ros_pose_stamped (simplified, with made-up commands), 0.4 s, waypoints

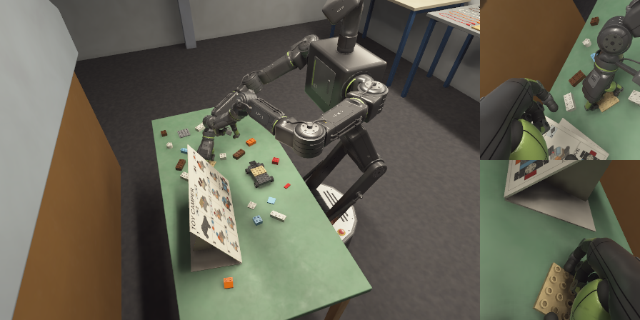R 595 -127 744, 0 -1 -100, 58 82 0, 36, tips 16 12 111, 15 82 110, 6 44 74, -9 40 65, -21 39 60. L 518 -6 1008, -1 0 -100, -80 59 0, 40, tips 15 -9 115, 15 -85 117, 7 -44 74, -10 -40 66, -21 -39 60. Base. Camera 696 921 1773, -17 -70 -69, -96 29 -5
right_pose: {position: {x: 0.5945, y: -0.1274, z: 0.7438}, orientation: {x: 0.303, y: 0.953, z: -0.003, w: 0.002}}
right_gripper: {position: 0.0363}
right_thumb: {thumb_x: 0.0155, thumb_y: 0.0116, thumb_z: 0.1113}
right_index: {index_x: 0.0154, index_y: 0.0820, index_z: 0.1105}
right_middle: {middle_x: 0.0060, middle_y: 0.0437, middle_z: 0.0742}
right_ring: {ring_x: -0.0094, ring_y: 0.0404, ring_z: 0.0655}
right_little: {little_x: -0.0215, little_y: 0.0391, little_z: 0.0595}
left_pose: {position: {x: 0.5175, y: -0.0063, z: 1.0085}, orientation: {x: 0.451, y: -0.893, z: 0.000, w: 0.004}}
left_gripper: {position: 0.0398}
left_thumb: {thumb_x: 0.0154, thumb_y: -0.0094, thumb_z: 0.1153}
left_index: {index_x: 0.0153, index_y: -0.0846, index_z: 0.1168}
left_middle: {middle_x: 0.0066, middle_y: -0.0437, middle_z: 0.0744}
left_ring: {ring_x: -0.0098, ring_y: -0.0400, ring_z: 0.0663}
left_little: {little_x: -0.0209, little_y: -0.0393, little_z: 0.0596}
base: {forward: 0.0000, left: 0.0000, turn_left: 0.000}

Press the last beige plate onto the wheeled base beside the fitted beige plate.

right_pose: {position: {x: 0.5939, y: -0.1271, z: 0.7451}, orientation: {x: 0.303, y: 0.953, z: 0.000, w: 0.003}}
right_gripper: {position: 0.0200}
right_thumb: {thumb_x: 0.0151, thumb_y: 0.0175, thumb_z: 0.1110}
right_index: {index_x: 0.0160, index_y: 0.0754, index_z: 0.1109}
right_middle: {middle_x: 0.0060, middle_y: 0.0438, middle_z: 0.0700}
right_ring: {ring_x: -0.0101, ring_y: 0.0404, ring_z: 0.0624}
right_little: {little_x: -0.0205, little_y: 0.0391, little_z: 0.0565}
left_pose: {position: {x: 0.5173, y: -0.0062, z: 1.0088}, orientation: {x: 0.454, y: -0.891, z: -0.001, w: 0.004}}
left_gripper: {position: 0.0401}
left_thumb: {thumb_x: 0.0155, thumb_y: -0.0092, thumb_z: 0.1153}
left_index: {index_x: 0.0153, index_y: -0.0845, index_z: 0.1167}
left_middle: {middle_x: 0.0067, middle_y: -0.0439, middle_z: 0.0736}
left_ring: {ring_x: -0.0098, ring_y: -0.0399, ring_z: 0.0660}
left_little: {little_x: -0.0215, little_y: -0.0393, little_z: 0.0589}
base: {forward: -0.0002, left: -0.0004, turn_left: 0.000}
